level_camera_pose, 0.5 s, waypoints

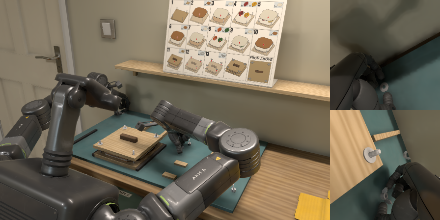R 61 568 973, 34 94 -4, 14 -1 99, 16, tips 17 25 106, 17 69 108, 6 44 74, -10 41 66, -21 39 60. L -205 570 1315, 15 98 -8, -49 0 -87, 16, tips 17 -25 107, 17 -69 108, 6 -44 74, -10 -40 66, -21 -39 60. Base. Camera 578, 0 39 92, 100 1 0
R515642493534594496514499599016t500500500i500500500m500500500r500500500l500500500 L449642579515598492451500413016t500500500i500500500m500500500r500500500l500500500 B500500500

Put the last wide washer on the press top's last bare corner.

R515642493533594496513500599007t501505500i501492500r500500499l500501499 L449642579515598492450500413016i500501499r500499499l500499499
